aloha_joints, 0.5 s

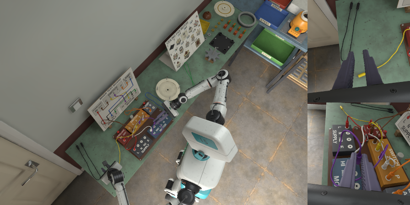R joints 54 85 -89 128 111 -13 -52, 390 -172 131, 42 72 -55, 87 -50 0, 11. L joints 80 62 -77 111 70 -71 35, 550 264 212, 48 -13 -86, -26 -97 0, 20. Torso joints 387. Base. Camera 245 379 1825, 12 -37 -92, -91 -41 5
[1.391, 1.086, -1.336, 1.935, 1.225, -1.232, 0.609, 0.16, 0.947, 1.483, -1.547, 2.232, 1.938, -0.234, -0.907, 0.09, 0.387, 0.000, 0.000, 0.000]

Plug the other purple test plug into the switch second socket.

[1.391, 1.084, -1.336, 1.937, 1.221, -1.235, 0.620, 0.16, 0.911, 1.463, -1.551, 2.207, 1.976, -0.209, -0.975, 0.00, 0.387, 0.000, 0.000, 0.000]
